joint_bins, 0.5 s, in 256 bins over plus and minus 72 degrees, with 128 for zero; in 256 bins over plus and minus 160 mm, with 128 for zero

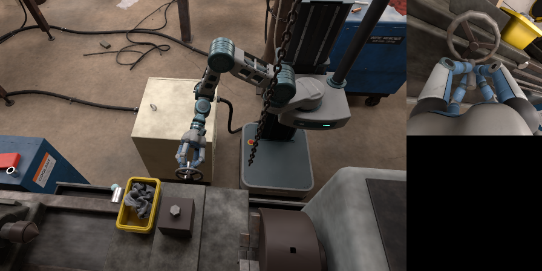R joints 63 28 55 117 -73 -6 28, 450 -495 858, 95 -16 -27, -24 -92 -30, 12, tips 0 -19 156, 10 0 155, 0 11 156, -21 0 157. Torso joints 522. Camera 888 -355 1773, -55 -8 -83, -10 99 -3

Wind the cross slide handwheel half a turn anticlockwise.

132 122 122 123 130 129 78 0 128 127 128 130 128 130 126 129 129 129 128 127 128
